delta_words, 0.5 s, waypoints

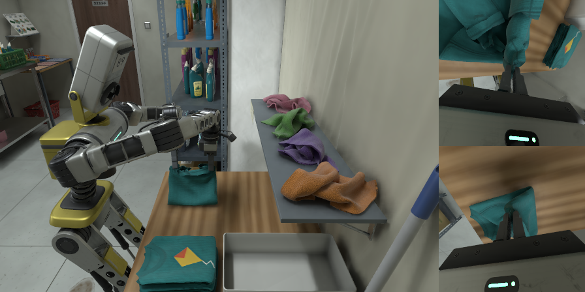R -38 594 1004, -1 100 -5, -2 -5 -100, 7. L -182 593 1013, 10 85 -52, -2 -52 -85, 6. Base. Camera 1559, 0 45 89, 100 1 0

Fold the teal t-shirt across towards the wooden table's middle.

R right 1 down 49 away 46 tipaway 0 open 1 L down 50 away 46 tipnear 2 cw 1 tipleft 2 open 1 B500500500
